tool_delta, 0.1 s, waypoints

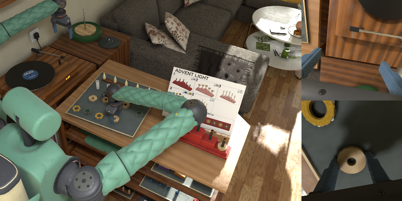R -128 1340 1258, 0 100 0, 46 0 89, 50. L -482 1071 1709, 0 100 0, -87 0 49, 110. Camera 1361, 4 69 73, 100 -6 0

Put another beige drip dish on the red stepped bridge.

R499501490500499500491 L500499500500500500500
